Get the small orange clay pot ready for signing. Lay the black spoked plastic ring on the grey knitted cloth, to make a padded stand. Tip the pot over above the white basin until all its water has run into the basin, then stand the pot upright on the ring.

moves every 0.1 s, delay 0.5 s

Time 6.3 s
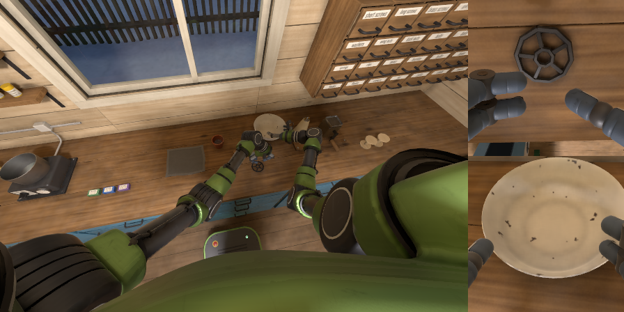C560 R566688402471557577594500535094t500444645i512555647m488555647e565651286 L537700356500600500600500506030t500524629i512477631m488477631e474638281

Re501513503 Le501512502
L499500499
Re501506502 Le501505502
hold
hold
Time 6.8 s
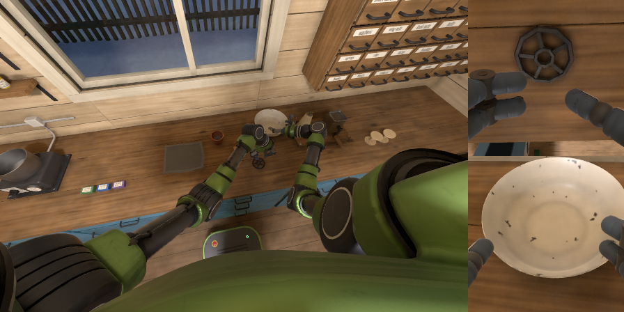C560 R566678402471557577594500535094t500444645i512555647m488555647e565651286 L537689356500600500600500506030t500524629i512477631m488477631e474638281

hold
hold
L499509499
L498519500
L498532501
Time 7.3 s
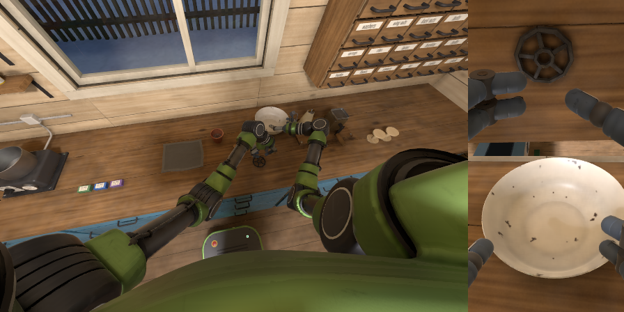C560 R566673402471557577594500535094t500444645i512555647m488555647e565651286 L537685356500600500600500506030t500524629i512477631m488477631e474638282

L497541501501501499500
L498541501
L498534500
L499522499
L499514498
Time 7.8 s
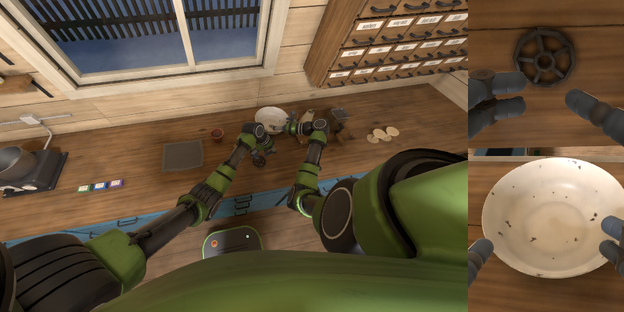C560 R566673402471557577594500535094t500444645i512555647m488555647e565651286 L537689356500600500600500506030t500524629i512477631m488477631e474638282

hold
hold
Lt500496500i500503501m500503501
Lt500495500i500504501m500504501
R500500499 Lt500495500i500504501m500504501
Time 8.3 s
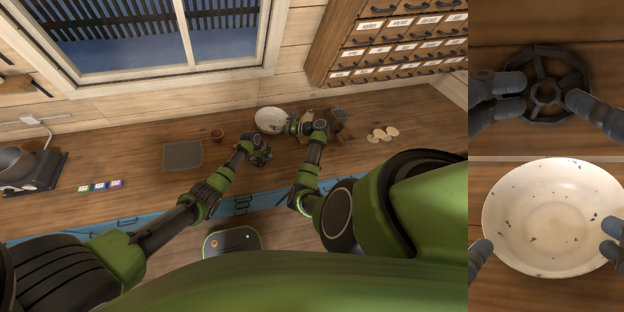C560 R566673402471557577594500535094t500444645i512555647m488555647e565651286 L537704357500600500600500505030t500524629i512477630m488477630e474637282

Lt500495500i500504501m500504501
Lt500495500i500504501m500504501
R499499499 Lt500495500i500504501m500504501
Lt500501500i500504501m500504501
Li500499500m500505500
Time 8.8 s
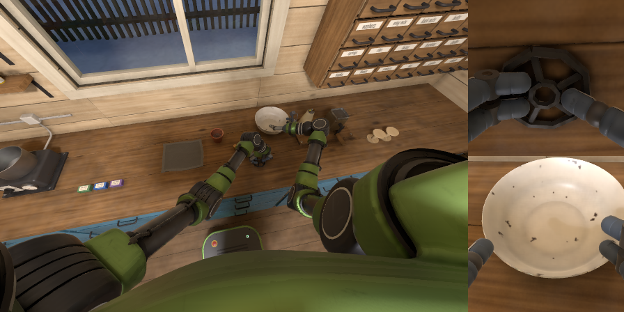C560 R566673402471557577594500535094t500444645i512555647m488555647e565651286 L537704357500600501600500505022t500520629i512481630m488481630e474637283

Lt500497498i500500499m500500499
Lt500494497i500501499m500500499
Lt500494498
Lt500497499
hold
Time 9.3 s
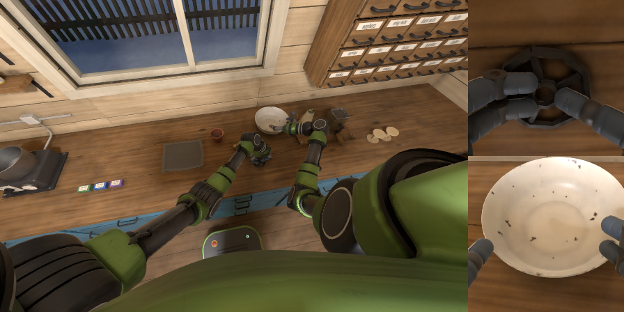C560 R566673402471557577594500535094t500444645i512555647m488555647e565651286 L537704357500600501600500505013t500516630i512486631m488486631e474637283

hold
L498498498
L498494498
L499490499
L500486499
L500482497t500498500m500502499
L500480495500499500500
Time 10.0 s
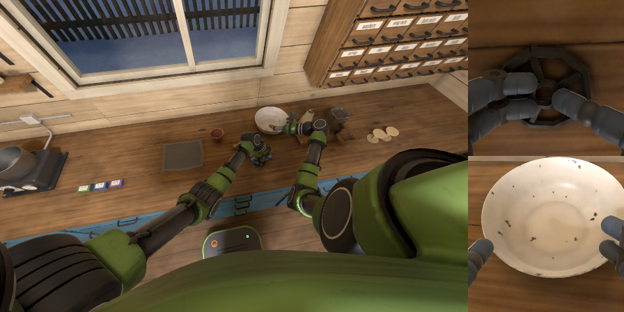C560 R566673402471557577594500535094t500444645i512555647m488555647e565651286 L537705357500600501600500505011t500513628i512485630m488486630e474637283

L500484495i500503499
hold
Lt500498499
hold
hold
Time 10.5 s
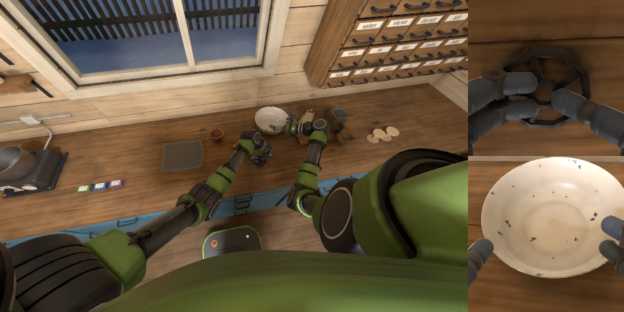C560 R566673402471557577594500535094t500444645i512555647m488555647e565651286 L537699356500600500600500506010t500513628i512485631m488486630e473638282

hold
hold
L499498499
hold
hold
L499499498
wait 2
L490497500
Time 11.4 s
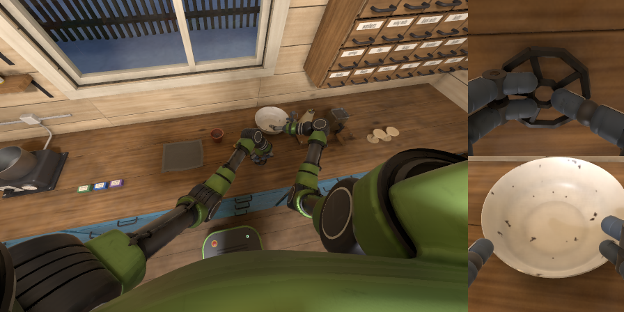C560 R566673402471557577594500535094t500444645i512555647m488555647e565651286 L537697356500600500600500506010t500513628i512485631m488486630e473638281

L480496501500499500500
L462493503
L448491504500498500500
L438489505500498500500
L434489505500498500500
L433491505500498500500
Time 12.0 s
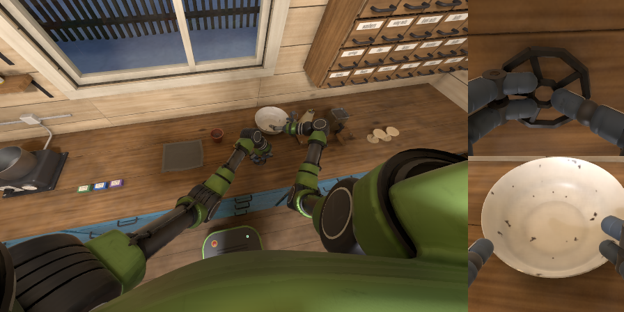C560 R566673402471557577594500535094t500444645i512555647m488555647e565651286 L535696356500600500600500506010t500513628i512485631m488486630e473639281

L433494506500498501500
L433499506500498501500
L433502506499498501500
L432504506500498500500
L432505506500498500500
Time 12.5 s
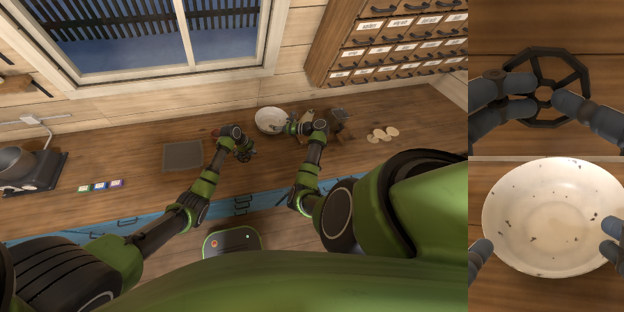C560 R566673402471557577594500535094t500444645i512555647m488555647e565651286 L511692358501600501600499509010t500513628i512485631m488486630e462644277

L432506506500498500500
L432505506500498501500
L432505506500498501500
L432505506500498501500
L432505506500498500500
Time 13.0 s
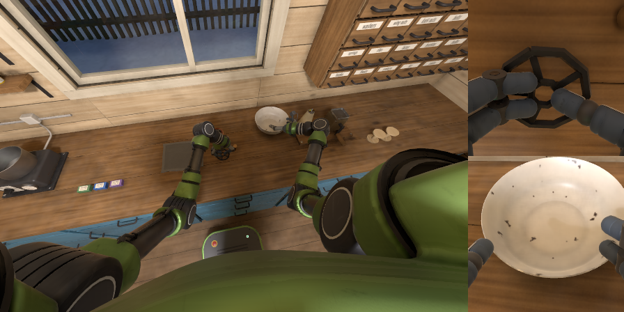C560 R567673402471557577594500535094t500444645i512555647m488555647e565651286 L481692362501600500599499512010t500513628i512485631m488486630e451648274

L433506506500498500500
L436508505500498500500
L442511505500498501500
L457514503
L472515502500499501500
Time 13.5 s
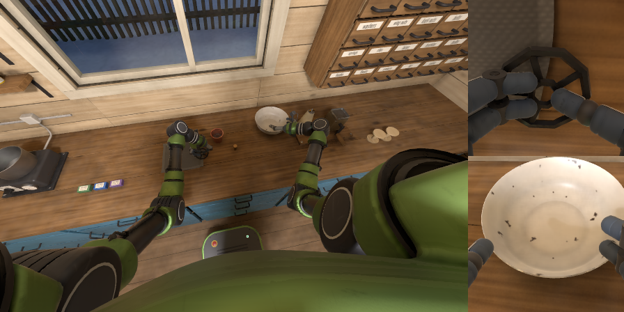C560 R567673402471557577594500535094t500444645i512555647m488555647e566651286 L451695365500600500599500515010t500513628i512485631m488486630e441647276

L486512500
L495508500
Lt500501500i500501499m500500499
Lt500506501i500497499m500496500
Lt500509501i500495499m500493500
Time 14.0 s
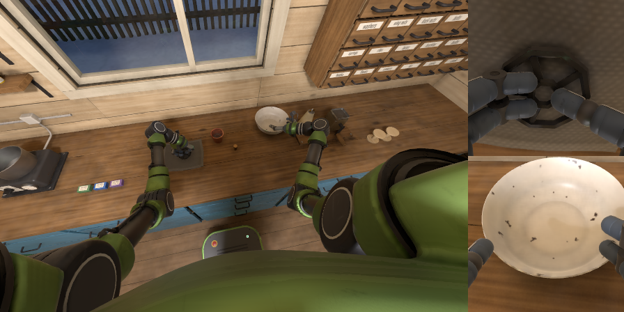C560 R567673402471557577594500535094t500444645i512555647m488555647e566651286 L426700367501600500598499518010t500513628i512485631m488486630e431644280

Lt500509501i500494500
hold
Lt500502500
Li500499500
hold
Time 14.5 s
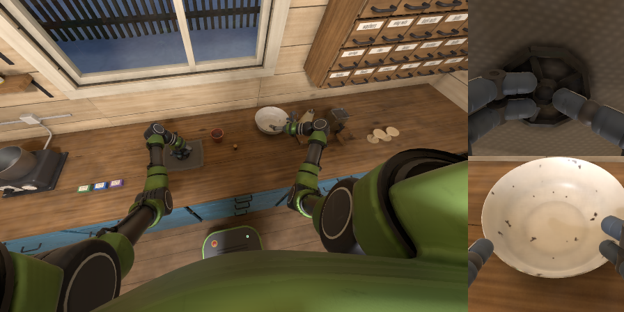C560 R567673402471557577594500535094t500444645i512555647m488555647e566651286 L424703368500600500598500518014t500515629i512484630m488484630e429643281

hold
R492500497 L499494499
R482500496 L497488499
R466502493 L489478499
R452503490 L478472499
R441504488 L462469500
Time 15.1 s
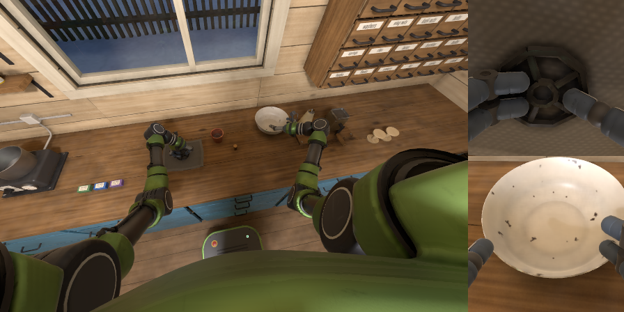C560 R567673402471557577594500535094t500444645i512555647m488555647e566651286 L424703368500600500598500518026t500522629i512479630m488479630e429643281

R436505487 L449470501t500505500i500496500m500495500
R434505487 L440472502t500513503i500487503m500487503
R433505487 L437476502t500520514i500480514m500479514
R433505487 L437479501t500524515i500479514m500479514
R434505487 L440482501t500518511i500480511m500480511
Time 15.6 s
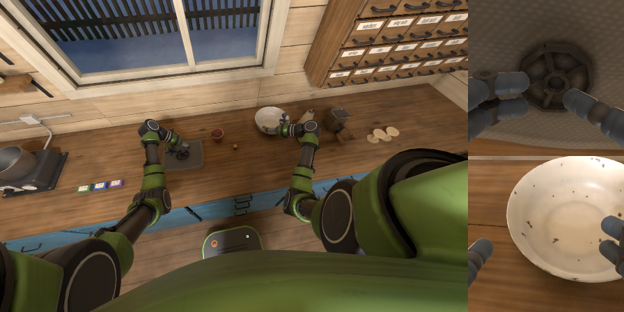C560 R554674400471557577594500535094t500444645i512555647m488555647e561653282 L419695368500600500598500518026t500522629i512479630m488479630e428643281

R434505486 L451487501t500512504i500487504m500488504
R434505487 L465492500i500493502m500493502
R434505487 L481496500t500503501
R435505487 L492498499
R438505487
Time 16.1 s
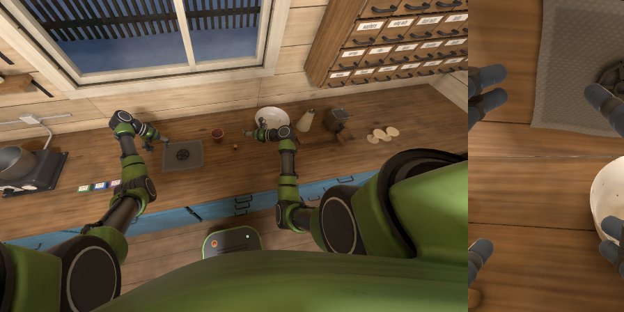C560 R524677395472558577594500535094t500444645i512555647m488555647e553656273 L393684369500600500598500518072t500546643i512457644m488456644e416634288

R443504488
R455503491
R468502493
R484501496
hold
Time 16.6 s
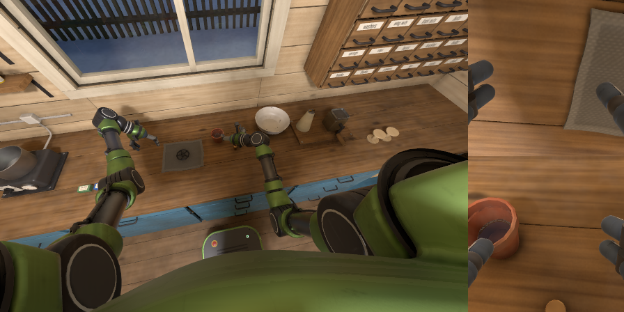C560 R495680390472558577594499535094t500444645i512555647m488555647e548656269 L380682370500600500598500518091t500554646i512447647m488447647e408627292

R500499499
hold
hold
hold
hold
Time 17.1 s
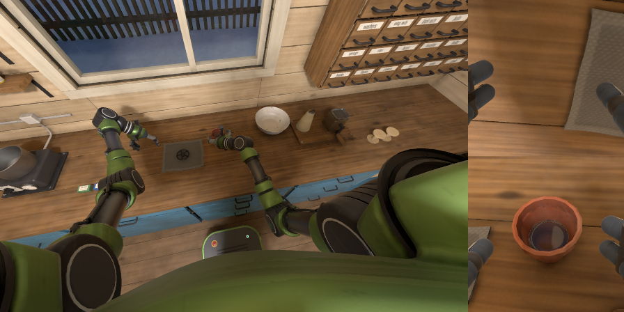C560 R478681387471557577594500535094t500444645i512555647m488555647e545656270 L380682370500600500598500518091t500554646i512447647m488447647e408627292

R502500500 L502499499
R503500500 L503499499
hold
R502499499
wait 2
R500504502
R499510506
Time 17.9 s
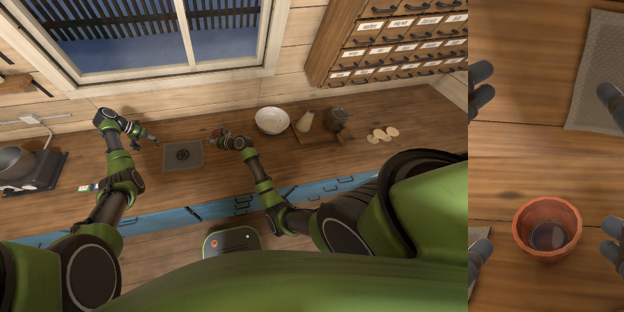C560 R478681387471557577594500535094t500444645i512555647m488555647e545656270 L381682370500600500598500518091t500554646i512447647m488447647e408627292

R497519511
R495525515
R495527516
R495523516t500505500i500497500m500497500
R497516512i500496500m500496500
R498509508t500505500i500496500m500496500
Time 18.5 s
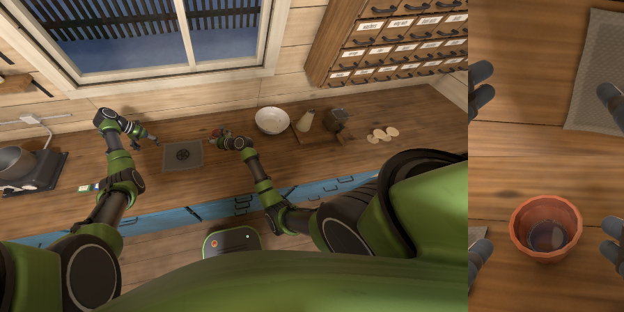C560 R478684388471557577594500535094t500444645i512555647m488555647e544656271 L381682370500600500598500518091t500554646i512447647m488447647e408627292

Rt500504500i500496500m500496500
Rt500501500i500500499m500500499 L501498499
Rt500506500i500496500m500496500
Rt500504500i500497500m500497500
Rt500505500i500495500m500495500
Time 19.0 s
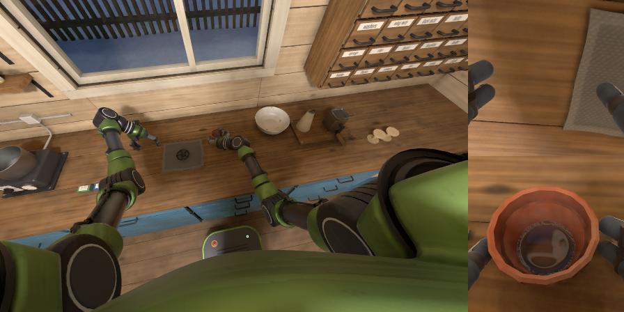C560 R476694395471557577594500535088t500448645i512553647m488553647e542654278 L381682370500600500598500518091t500554646i512447647m488447647e408627292

Rt500505500i500495500m500495500
Rt500505500i500495500m500495500
Rt500505500i500495500m500495500
Rt500505500i500495500m500495500
Rt500505500i500495500m500495500
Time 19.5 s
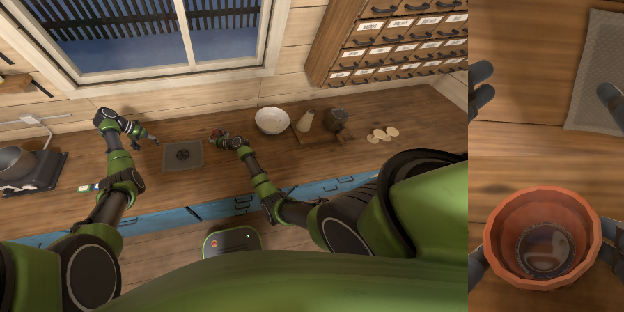C560 R476694396471557577594500535078t500453645i512549647m488549647e541653279 L381682370500600500598500518091t500554646i512447647m488447647e408627292

Rt500500501i500495500m500495500
Rt500499500i500495500m500495500
Ri500499500m500495500
Rm500495500
Ri500501500m500495500
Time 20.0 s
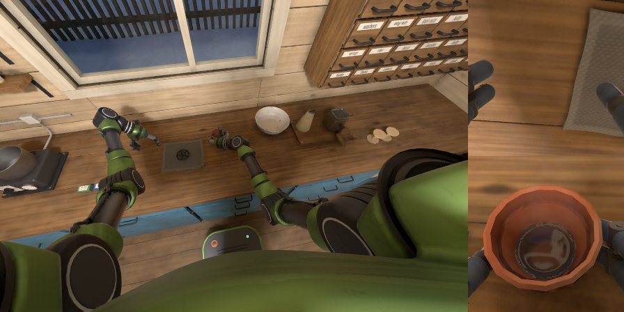C560 R475694396471557577594500535064t500460645i512541647m488541647e541653279 L381682370500600500598500518091t500554646i512447647m488447647e408627292

Rt500504500i500497500m500497500
Rt500514498i500490499m500492499
Rt500522495i500484497m500486497
Rt500523495i500483497m500483496
Rt500523495i500481497m500481496
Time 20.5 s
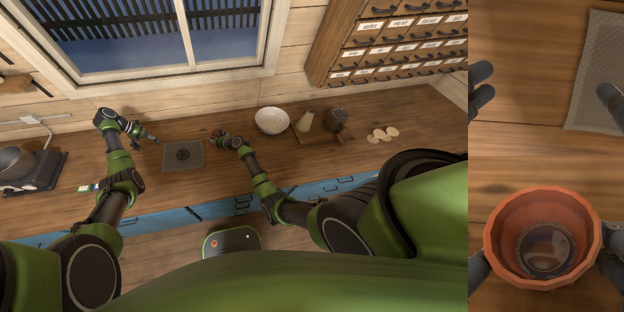C560 R476694396471557577594500535061t500459646i512539647m488536647e541653279 L381682370500600500598500518091t500554646i512447647m488447647e408627292

hold
hold
R501495499
R502491500
R507484501
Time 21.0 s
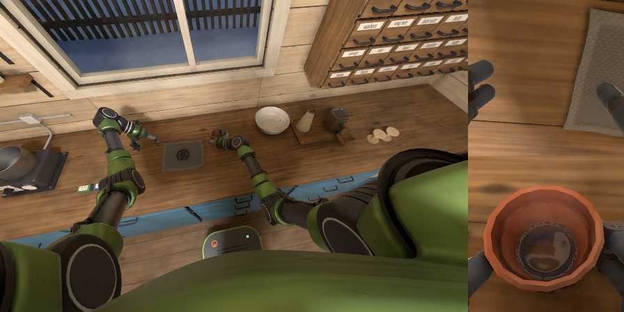C560 R476695396471557577594500535057t500462645i512538647m488535647e541653279 L381682370500600500598500518091t500554646i512447647m488447647e408627292

R515479503500500499500
R528475506500500496500
R539475510500500494500
R550476513499500493500
R556479515499500492500
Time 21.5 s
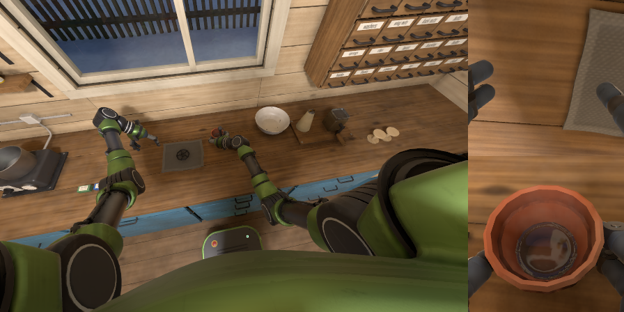C560 R476693396471557577594500535056t500462645i512537647m488534647e541653279 L381682370500600500598500518091t500554646i512447647m488447647e408627292

R560480516499500491500
R561481516499500491500
R562482515499501491500
R561482515499501491500
R561483516499501491500
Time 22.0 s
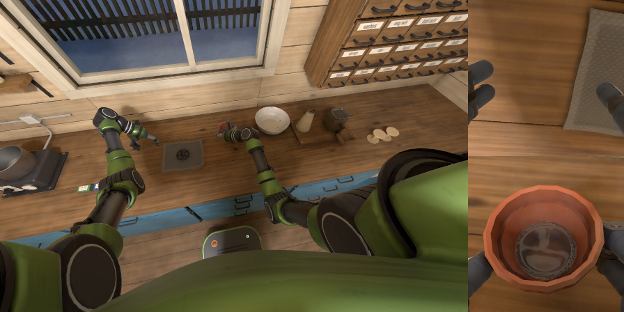C560 R491683400475560576593493536056t500462645i512537647m488534647e544654280 L381682370500600500598500518091t500554646i512447647m488447647e408627292

R561485516499500491500
R562487516499500491500
R562490516499500491500
R562493516499500490500
R562496516499501490500
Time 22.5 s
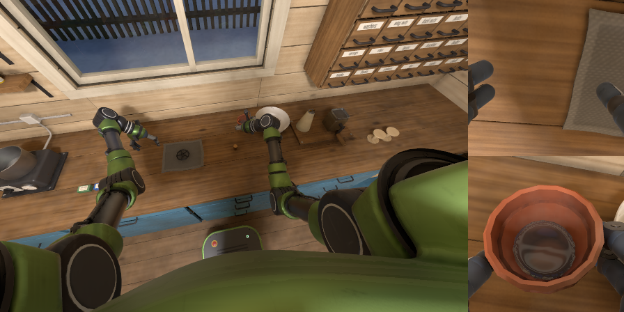C560 R518676407484564575591481536056t500462645i512537647m488534647e549652285 L381682370500600500598500518091t500554646i512447647m488447647e408627292

R562497516499501490500
R562498515498501491500
R558498514499500491500
R552499513499500492500
R540499510499500494500
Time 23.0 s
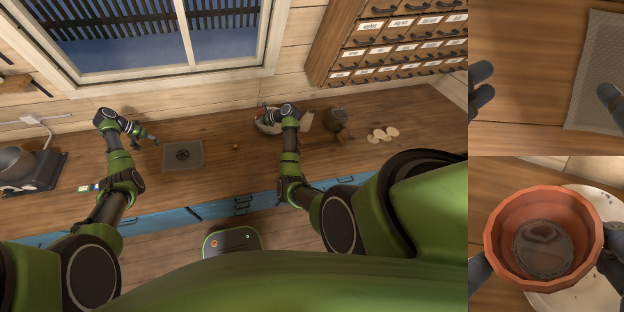C560 R546672415493567574588469537056t500462645i512537647m488534647e556648294 L381682370500600500598500518091t500554646i512447647m488447647e408627292

R527499506499500496500
R514499502
hold
hold
hold
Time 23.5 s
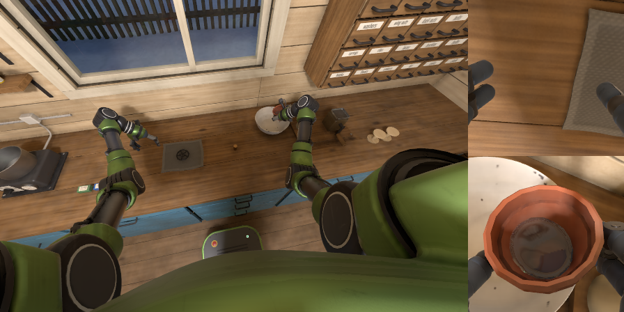C560 R572672422502569573583458537056t500462645i512537647m488534647e564642304 L381682370500600500598500518091t500554646i512447647m488447647e408627291

hold
hold
hold
R499498498
hold
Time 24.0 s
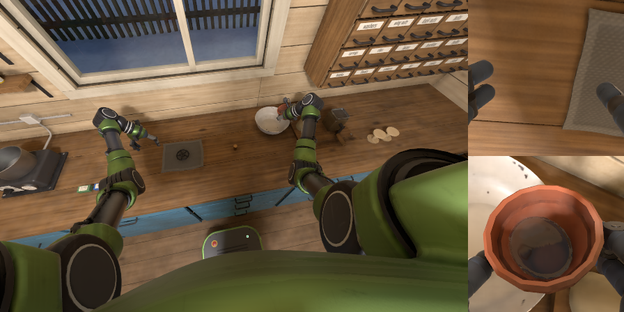C560 R577672423504569572582457537056t500462645i512537647m488534647e567639307 L381682370500600500598500518091t500554646i512447647m488447647e408627291

hold
hold
R499498498500500496500
R499498499500500491500
R499498499499500485500
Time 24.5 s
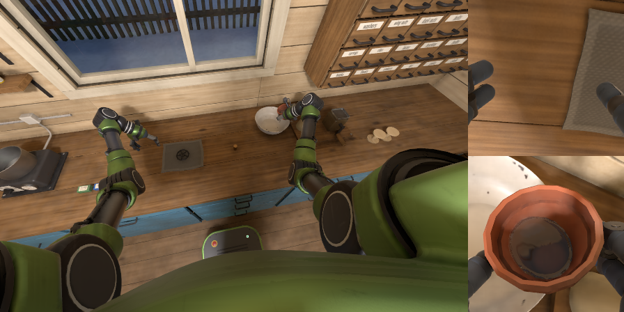C560 R577672423504569572582457537056t500462645i512537647m488534647e567639307 L381682370500600500598500518091t500554646i512447647m488447647e408627291

R498499499498500481500
R497499498497501478500
R496500498497501477500
R496500499497500476500
R496500499497500476500
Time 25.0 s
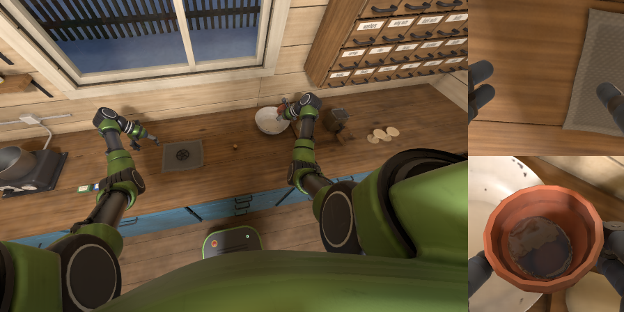C560 R577672423508569572579451537056t500462645i512537647m488534647e566640306 L381682370500600500598500518091t500554646i512447647m488447647e407627291

R495499500497500476500
R495498500498500477500
R494497500498500477500
R493497499497500477500
R492495499497500477500
